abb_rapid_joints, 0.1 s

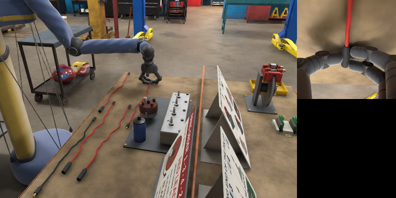R joints 26 -2 30 75 62 -98 129, 786 -444 7, 21 29 -93, -80 61 1, 10, tips 0 -18 158, 15 15 158, -15 14 160. Torso joints 945. Base. Camera 172 -1796 686, 35 80 -48, 91 -41 -1
MoveAbsJ [25.9,-2.0,29.6,75.0,62.0,-97.6,129.0], vmax, fine, tool0;
g_MoveTo 10.3;
Set_thumb [0.0,-18.0,158.5];
Set_index [15.2,15.0,158.2];
Set_middle [-15.2,14.5,160.1];
Set_torso [944.5];
Set_base [0.0,0.0,0.0];

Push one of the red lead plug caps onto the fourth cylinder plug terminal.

MoveAbsJ [25.8,-1.8,29.2,75.1,62.2,-97.9,129.1], vmax, fine, tool0;
g_MoveTo 0.0;
Set_thumb [0.0,-2.3,148.8];
Set_index [15.2,6.0,153.9];
Set_middle [-15.2,-0.2,152.5];
Set_base [0.0,0.1,0.0];
